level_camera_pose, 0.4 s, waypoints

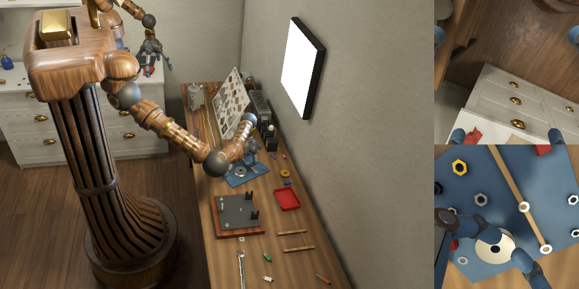R 175 1296 1392, -1 100 0, 75 0 -66, 24, tips 0 -22 163, 146 0 157, 0 22 163, -146 0 158. L -371 1039 1980, 0 100 0, -17 0 -99, 195, tips 0 110 179, 110 0 179, 0 -110 179, -110 0 179. Base. Camera 2166, 2 64 77, 100 -2 0
R544824598499600500575500434024t500500500i500500500m500500500r500500500 L407760745500600500483500401195t500500500i500500500m500500500r500500500 B500500500

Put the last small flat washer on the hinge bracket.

R549826608500600500573500431025
